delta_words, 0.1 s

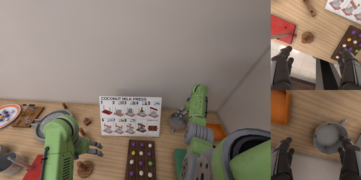R 384 742 503, 0 100 0, -98 0 -21, 126, tips 18 -74 147, 18 74 147, -18 74 147, -18 -74 147. L -239 606 186, 0 100 0, 96 0 29, 126, tips 18 74 147, 18 -74 147, -18 -74 147, -18 74 147. Base. Camera 842, 0 69 72, 100 0 0

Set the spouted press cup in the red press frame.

R left 23 up 13 near 5 cw 4i500500500m500500500r500500500 L right 0 tipaway 0 B500500500
